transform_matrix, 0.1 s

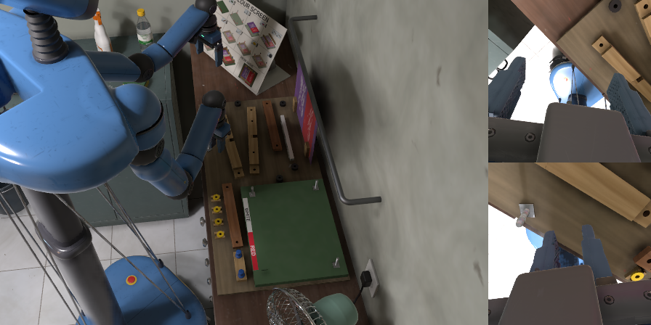R 488 -24 88, 0 0 -100, 15 -99 0, 28. L 682 214 250, 0 0 -100, 0 -100 0, 94. Base. Camera -343 -991 1547, 45 45 -77, 71 -71 0
right matrix: 0.988 0.155 0.000 0.488 0.155 -0.988 -0.003 -0.024 0.000 0.003 -1.000 0.088; gripper: 0.028
left matrix: 1.000 -0.001 0.000 0.682 -0.001 -1.000 0.001 0.214 0.000 -0.001 -1.000 0.250; gripper: 0.094
base: 0.000 0.000 0.000

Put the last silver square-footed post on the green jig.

right matrix: 0.987 0.160 0.003 0.494 0.160 -0.987 0.005 0.020 0.003 -0.005 -1.000 0.086
left matrix: 1.000 -0.001 0.000 0.682 -0.001 -1.000 0.000 0.215 0.000 0.000 -1.000 0.250
